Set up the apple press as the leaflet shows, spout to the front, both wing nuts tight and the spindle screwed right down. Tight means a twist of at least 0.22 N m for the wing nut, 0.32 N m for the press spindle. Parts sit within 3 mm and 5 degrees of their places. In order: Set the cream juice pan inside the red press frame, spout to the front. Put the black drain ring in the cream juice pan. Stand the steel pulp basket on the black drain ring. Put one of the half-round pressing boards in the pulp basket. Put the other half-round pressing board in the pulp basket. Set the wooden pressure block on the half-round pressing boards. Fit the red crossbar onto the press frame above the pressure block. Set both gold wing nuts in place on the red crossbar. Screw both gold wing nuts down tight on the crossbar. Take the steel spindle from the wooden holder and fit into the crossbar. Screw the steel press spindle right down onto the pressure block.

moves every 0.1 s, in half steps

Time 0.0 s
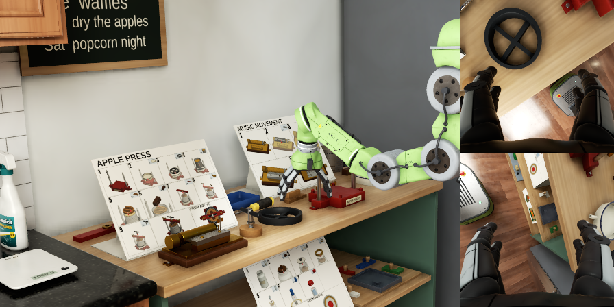C511 R685617777455588511457467584126t518426647i518574647m482574647r482426647e698594702 L554617717496596526599500512126t518574647i518426647m482426647r482574647e603585646

R500498497 L500498497
R500494497 L500494497
R500480497e500482500 L500480497e500482500
R500462497e500466500 L501462499e500466500
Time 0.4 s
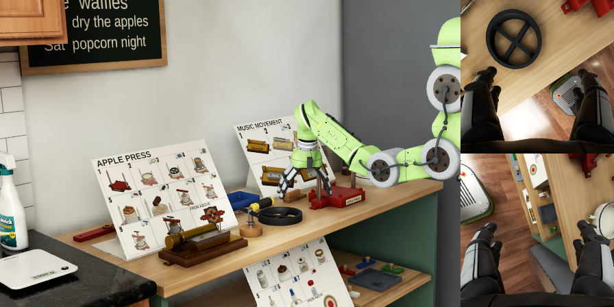C511 R685614777455588511457467584126t518426647i518574647m482574647r482426647e698593702 L554614717496596526599500512126t518574647i518426647m482426647r482574647e603584646

R503446497e500452503 L501448499e499452501
R503444497e500450503 L501446496e499450501
R501446499e500448500 L501446496e499450501
R500452497e500452500 L500450497e500452500
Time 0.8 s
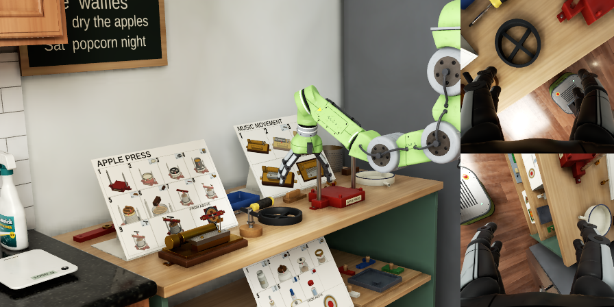C511 R685603777455588511457467584126t518426647i518574647m482574647r482426647e698582702 L554604717496596526599500512126t518574647i518426647m482426647r482574647e603574646

R500456497e500456500 L500456497e500454500
R500466497e499466499 L500466497e501460499
R500482497
Re500496500 Le501494499
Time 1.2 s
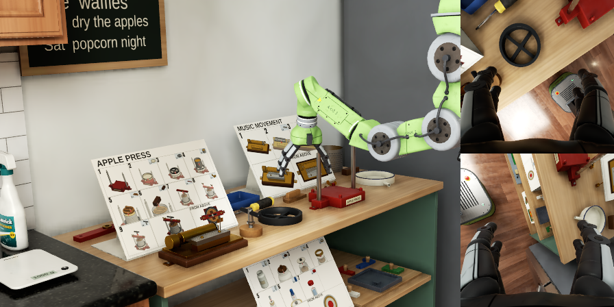C511 R685598777455588511457467584126t518426647i518574647m482574647r482426647e698575702 L554598717496596526599500512126t518574647i518426647m482426647r482574647e603566646

hold
hold
hold
R516502510507496487500e499494501
R530506524514494472500e497492506
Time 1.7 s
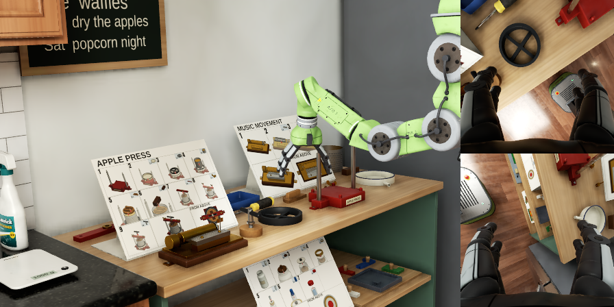C511 R686598778457590512455468583126t518426647i518574647m482574647r482426647e698575702 L554598717496596526599500512126t518574647i518426647m482426647r482574647e604566646

R537504536518492462500
R541500544521490456500
R550488555528490449500
R554474565532490445500
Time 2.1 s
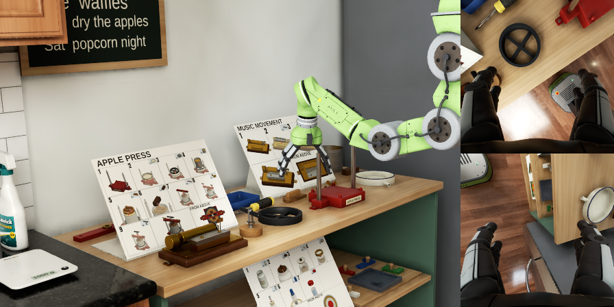C511 R695599787484596523440472575126t518426647i518574647m482574647r482426647e697575705 L554598717496596526599500512126t518574647i518426647m482426647r482574647e604566646

R553454575538488439500
R552434582541486436500
R544412583545486435500
R535396582549486436500
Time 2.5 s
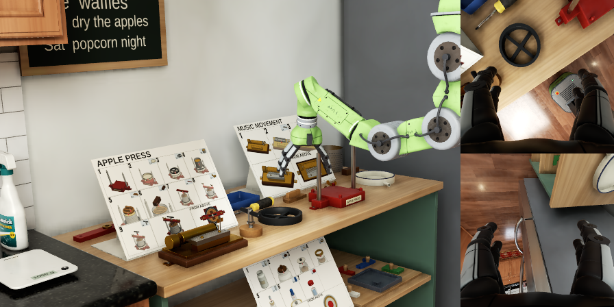C511 R705589802516588545425481564126t518426647i518574647m482574647r482426647e695576710 L554598717496596526599500512126t518574647i518426647m482426647r482574647e604566646

R522378578550486437500
R508364572552486439500
R492354562552486442500
R478348551552484442500e480502511
